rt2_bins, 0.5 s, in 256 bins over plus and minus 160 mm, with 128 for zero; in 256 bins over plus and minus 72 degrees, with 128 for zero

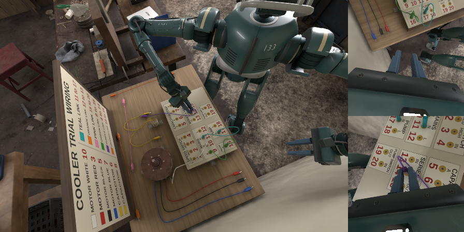R 346 -173 841, 16 63 -76, 97 -25 0, 12. L 420 262 980, 9 -51 -85, -98 -19 0, 25. Base. Camera 698 -46 1598, -35 -23 -91, -40 91 -8

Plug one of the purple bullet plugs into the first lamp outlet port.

0 128 128 116 128 128 128 254 128 128 128 128 128 128 196 128 128 128
